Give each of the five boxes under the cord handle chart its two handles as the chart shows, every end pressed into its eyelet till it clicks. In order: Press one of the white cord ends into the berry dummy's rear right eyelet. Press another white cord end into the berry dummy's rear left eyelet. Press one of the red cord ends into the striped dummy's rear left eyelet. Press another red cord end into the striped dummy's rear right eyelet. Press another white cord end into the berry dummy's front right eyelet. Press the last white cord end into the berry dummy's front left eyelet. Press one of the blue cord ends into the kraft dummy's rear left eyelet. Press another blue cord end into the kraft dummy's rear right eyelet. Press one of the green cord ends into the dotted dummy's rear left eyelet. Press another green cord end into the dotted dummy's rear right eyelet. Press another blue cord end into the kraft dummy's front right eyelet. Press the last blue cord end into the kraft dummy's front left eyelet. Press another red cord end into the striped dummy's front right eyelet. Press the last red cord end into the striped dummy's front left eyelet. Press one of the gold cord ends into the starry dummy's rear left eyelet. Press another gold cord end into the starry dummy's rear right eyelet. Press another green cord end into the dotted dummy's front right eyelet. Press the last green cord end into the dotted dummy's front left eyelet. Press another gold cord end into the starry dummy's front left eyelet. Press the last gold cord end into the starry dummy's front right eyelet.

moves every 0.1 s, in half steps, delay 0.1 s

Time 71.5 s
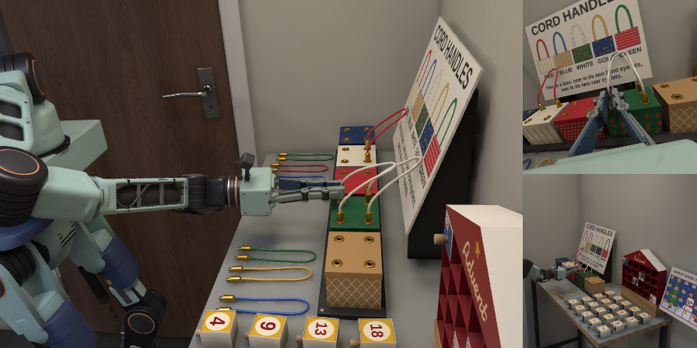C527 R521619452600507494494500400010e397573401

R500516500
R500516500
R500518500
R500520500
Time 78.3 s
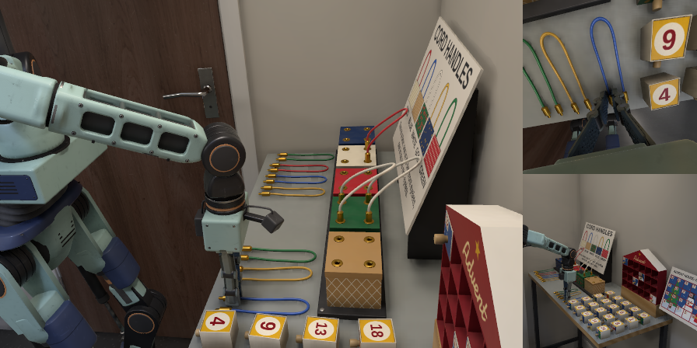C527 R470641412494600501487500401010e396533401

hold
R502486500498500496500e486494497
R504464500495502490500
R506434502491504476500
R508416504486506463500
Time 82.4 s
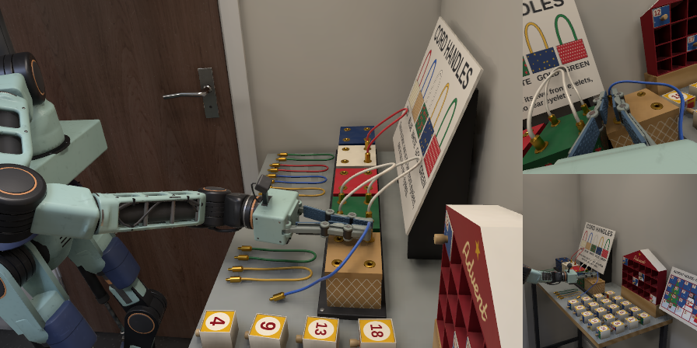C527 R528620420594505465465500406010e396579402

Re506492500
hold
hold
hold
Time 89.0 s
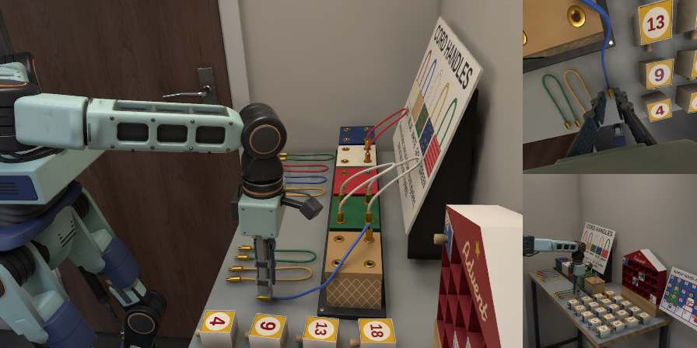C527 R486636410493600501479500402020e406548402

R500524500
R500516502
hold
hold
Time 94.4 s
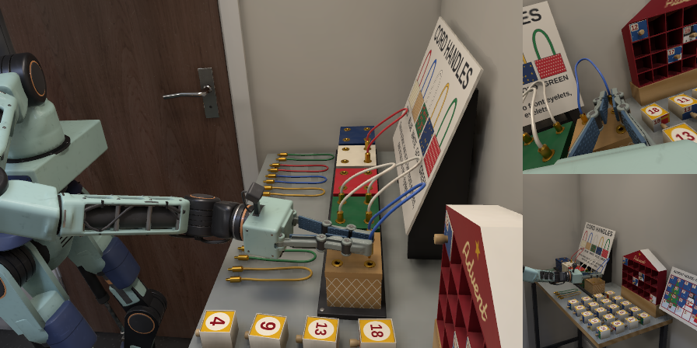C527 R524615403593507465465500406010e385574397

R502512500
R500516500
R500520500
R500520500
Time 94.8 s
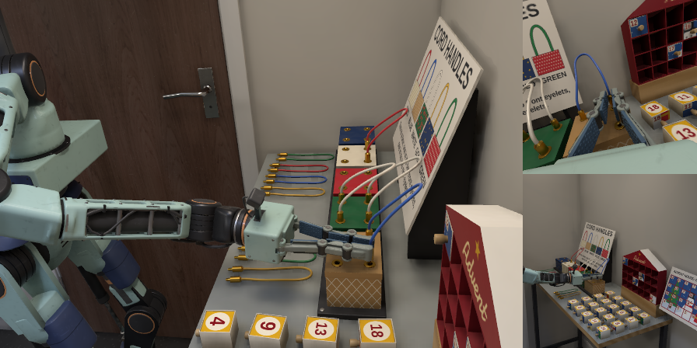C527 R525618403594507465465500406010e385576398

R500518500
R500516500
R500518500
R500520500
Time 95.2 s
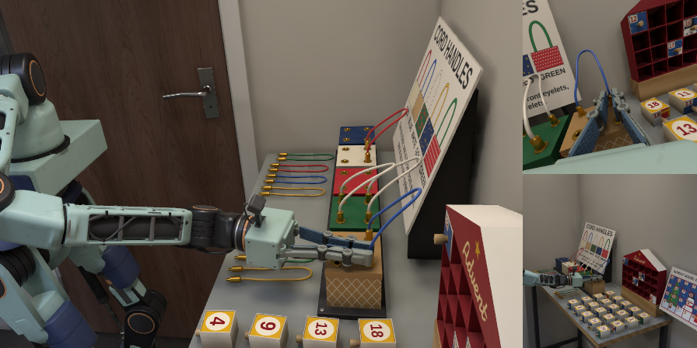C527 R525620403594506465465500406010e385579399

R500522500
hold
hold
R502514498
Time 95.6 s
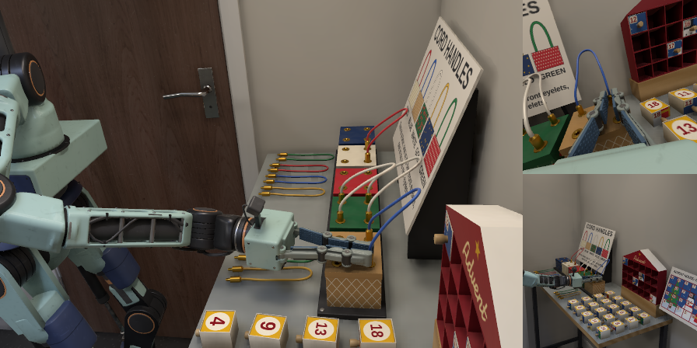C527 R524620403594505465465500406010e385580399

R502506498
R500500498
R500498498
R500496500
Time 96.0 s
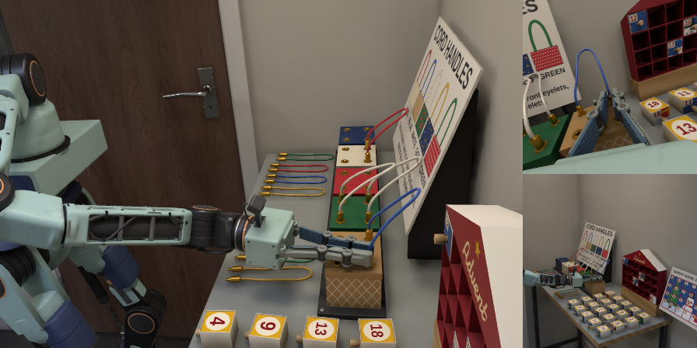C527 R524620403594507466465500406010e385578398

hold
hold
R500500498
R500504498500500500510
hold
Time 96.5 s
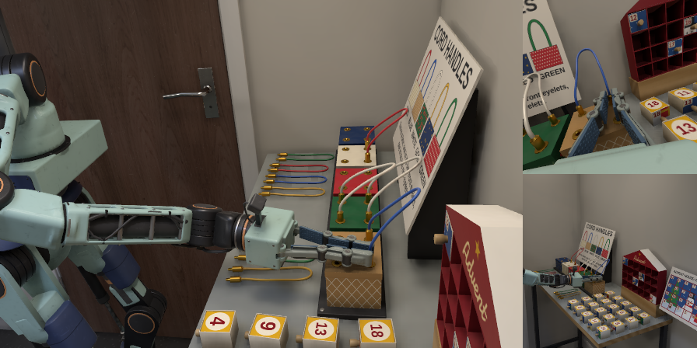C527 R524620403594507466465500406010e385578398

hold
hold
hold
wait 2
R482496509500500502500
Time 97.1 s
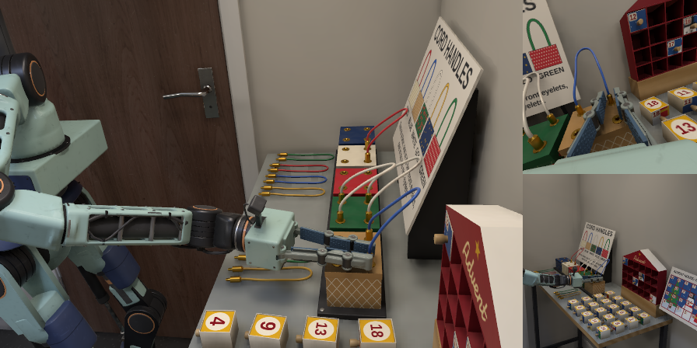C527 R524620403594507465465500406021e385578398

R463490516502502508500
R447484519507508522500
R437484525510514538500
R432484534509518550500
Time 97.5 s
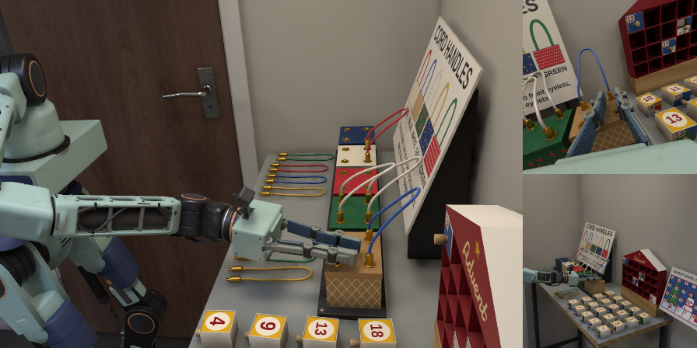C527 R516618406591519462462499408021e382565395

R432488540507520554500
R435496550505518556500
R439502557505514556500
R443504563507508558500
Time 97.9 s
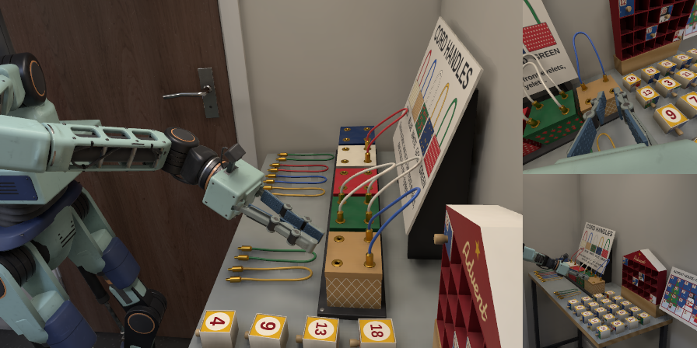C527 R501616415571552453452487413021e391541398

R444508567509502558500
R446510567515496555500e536446528
R447512565521492553500e521464519
R451516561527488551500e511480511
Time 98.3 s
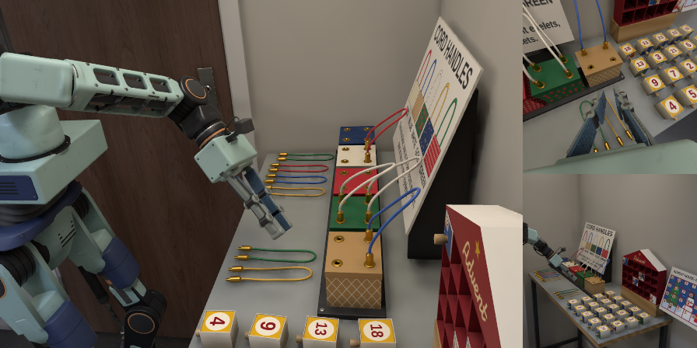C527 R489617429544580459460477411020e399528403

R453522557531486546500e506500504
R457528556534488544500e510522497
R463530550536490542500e514534495
R468532542532492536500e518540497
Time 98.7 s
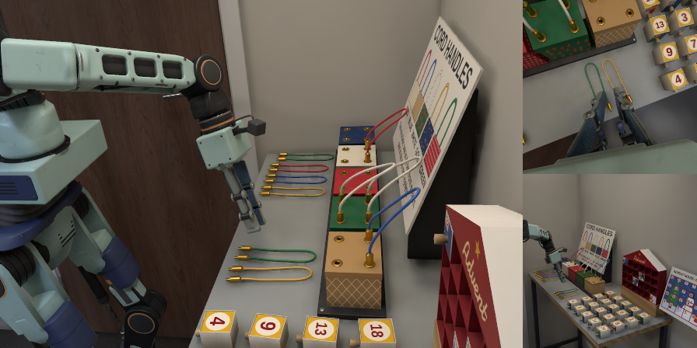C527 R479622442517597482475487404020e401531403

R476528533526494529500e522538501
R481522525517498521500e518530501
R489514517511498515500
R492508508507498510500
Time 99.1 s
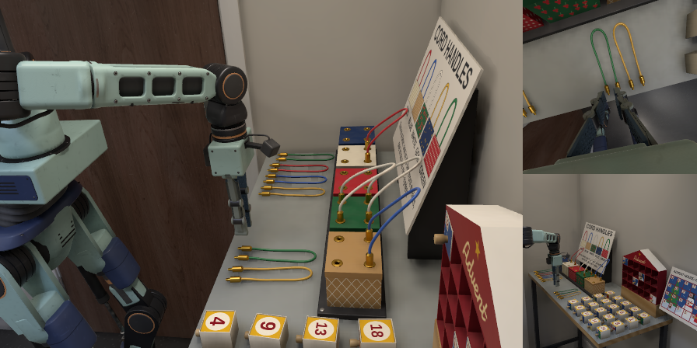C527 R474628448497600499479499402021e404538403

R496506504502500506500
R498504502
hold
hold
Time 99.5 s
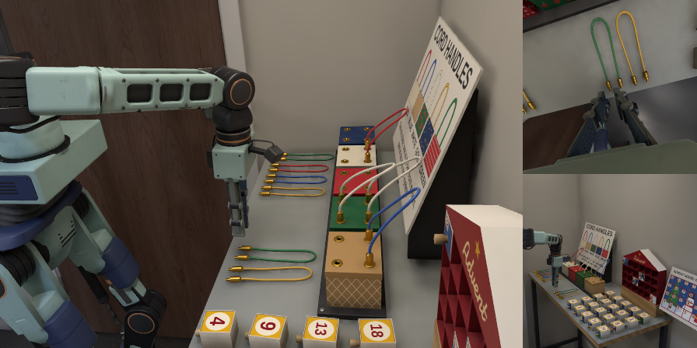C527 R474629449494600501480500402021e405538404

hold
R506510500502500500500
R514522497
R518532497500498502500
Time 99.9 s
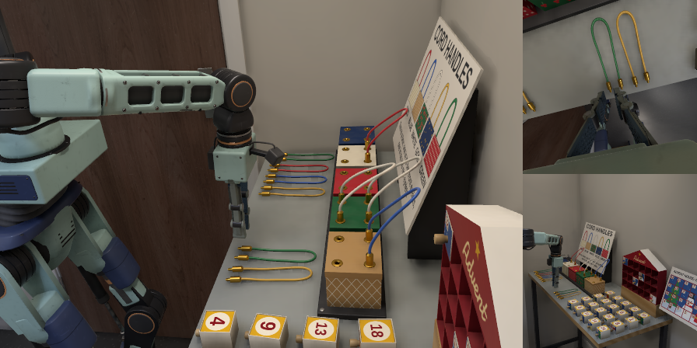C527 R475631449494600502480500402021e406540404

R518538499
R512540501500498500500
R506534500e508524502
R500524500e504520500
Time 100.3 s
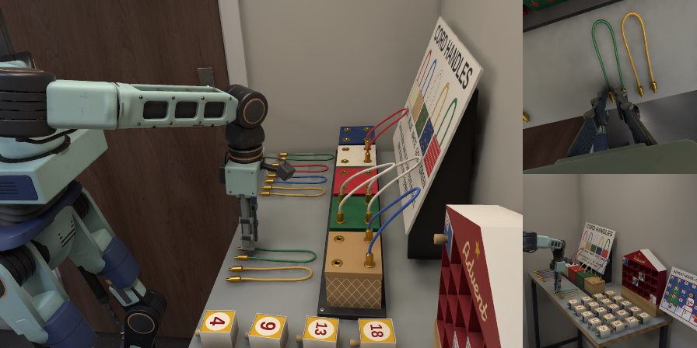C527 R478639448493600501481500402020e410545405

R500516500
hold
hold
hold
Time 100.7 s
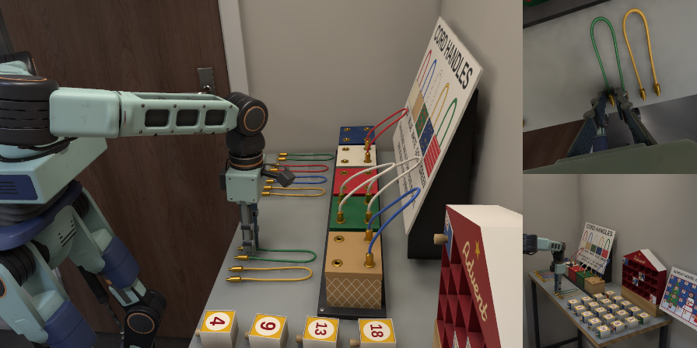C527 R478641448493600501481500402020e410546405

R500502500500500500480
hold
hold
hold
hold
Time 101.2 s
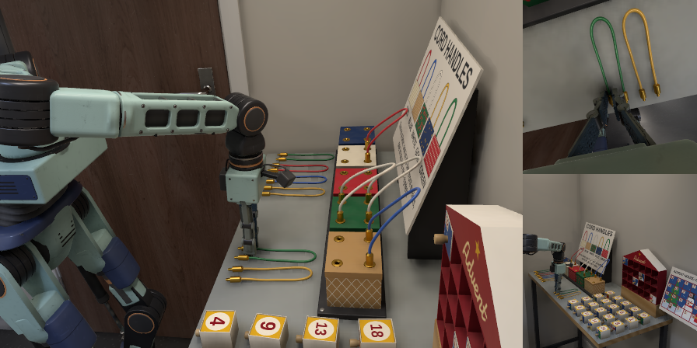C527 R478641448493600501481500402011e410546405

hold
hold
hold
R502484502500500496500
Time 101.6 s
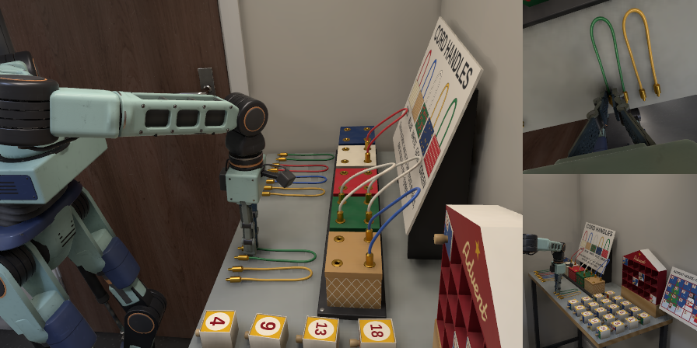C527 R478641448493600501481500402010e410546405

R506462504499500490500
R508434506497500478500
R511416509494500466500e447450483
R515406519492500458500e443448485
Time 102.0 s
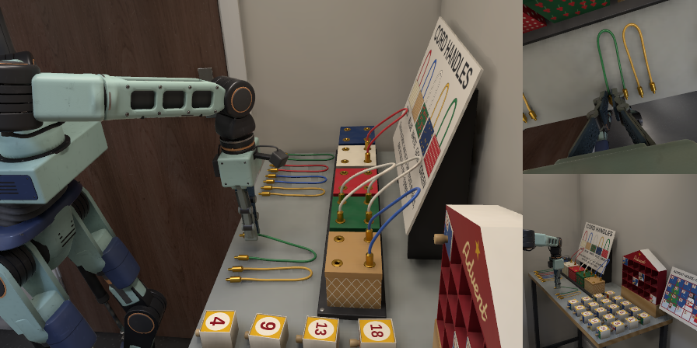C527 R479628450509600498481500402010e403537403

R522404529491502454500e452448493
R531418546491502454500e478458503
R541432562491500454500e505470510
R550452575491500452500e537486520
